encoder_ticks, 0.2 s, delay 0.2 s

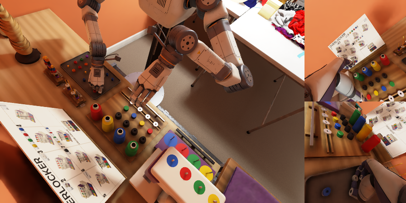R joints 37 24 -70 92 29 -51 22, 492 13 761, 0 0 -100, 71 70 0, 8, tips 17 30 106, 18 62 107, 6 43 71, -10 40 63, -21 39 57. L joints 43 62 -30 126 55 -90 45, 500 290 1073, 0 0 -100, -100 0 0, 96, tips 15 12 123, 21 -106 124, 4 -106 125, -13 -107 122, -28 -104 102. Torso joints 745. Base. Camera 790 448 1550, -50 -19 -85, -65 73 22
2467,2318,1247,3099,2383,1466,2299,8,17,30,106,18,62,107,6,43,71,-10,40,63,-21,39,57,2541,2749,1712,3479,2669,1020,2558,96,15,12,123,21,-106,124,4,-106,125,-13,-107,122,-28,-104,102,745,0,0,2048

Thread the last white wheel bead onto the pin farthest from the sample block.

2519,2334,1272,3177,2424,1375,2319,4,18,32,105,18,59,107,6,43,69,-10,41,60,-21,40,55,2541,2749,1712,3479,2669,1020,2558,96,15,12,123,21,-106,124,4,-106,125,-13,-107,122,-28,-104,102,745,0,0,2048
